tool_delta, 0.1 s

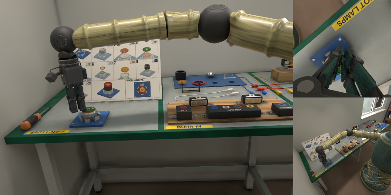R -269 302 757, 0 100 0, -54 0 84, 8. Base. Camera 367, -3 35 93, 100 7 0

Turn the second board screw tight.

R498509499501500553499 B500500500
